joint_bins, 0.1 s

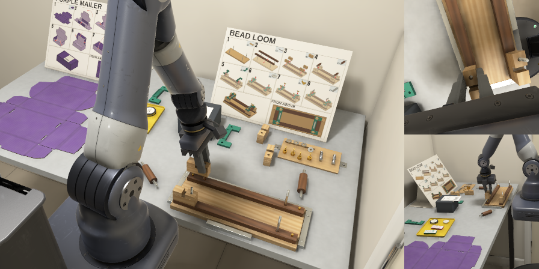R joints 7 29 120 -23 32 104, 356 -82 84, -1 -21 -98, -100 2 1, 22. Torso joints 539. Base. Camera -317 -341 789, 72 28 -64, 38 -92 2

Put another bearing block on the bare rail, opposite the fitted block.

128 130 128 127 126 129 0 128 128 128 128
